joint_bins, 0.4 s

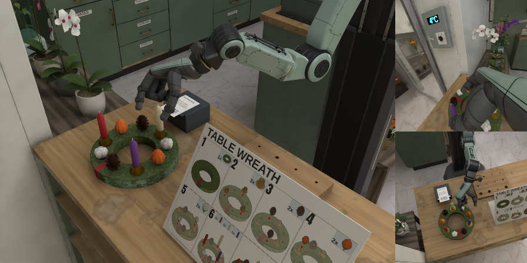R joints 10 18 103 -21 -73 82, 736 -169 228, 66 15 -73, 19 -98 -4, 46, tips 19 11 148, 19 100 150, 8 52 89, -13 48 79. Torso joints 781. Camera 1199 553 810, -51 -60 -61, -75 66 -1

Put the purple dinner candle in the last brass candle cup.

126 110 160 128 114 124 102 128 128 128 128 128 128 128 128 128 128 128 128 128
